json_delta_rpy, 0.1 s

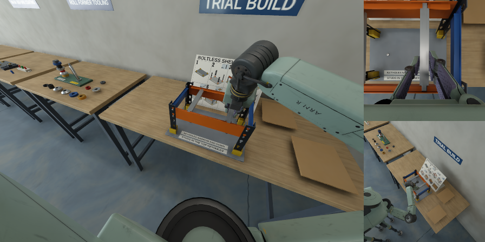R 663 -6 184, 46 -1 -89, -1 -100 0, 21. Base. Head 23 45. Camera 231 32 501, 66 28 -70, 39 -92 0

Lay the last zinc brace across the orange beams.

{"arm": {"position": {"x": -0.7, "y": -1.5, "z": -0.6}, "grip": 0.01}}
